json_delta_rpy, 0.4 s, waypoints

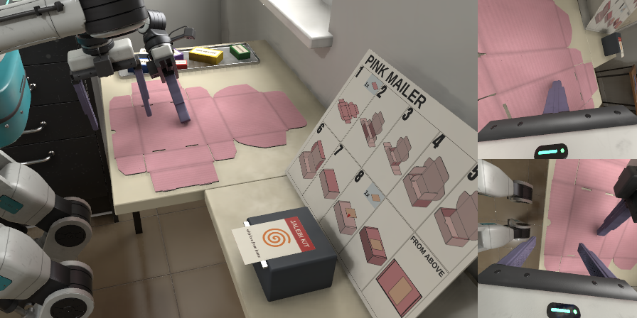R 328 -34 68, 13 0 -99, 99 1 13, 110. L 476 9 18, 17 -70 -69, -14 -71 69, 0. Base. Camera 337 -970 607, 22 78 -59, 96 -27 1

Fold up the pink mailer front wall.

{"right": {"position": {"x": -24.4, "y": -0.3, "z": -17.1}, "rotation": {"roll": 0.2, "pitch": -3.1, "yaw": 0.0}, "grip": 0.85}, "left": {"position": {"x": -33.2, "y": -0.3, "z": -7.5}, "rotation": {"roll": 0.8, "pitch": 0.5, "yaw": -0.1}}}
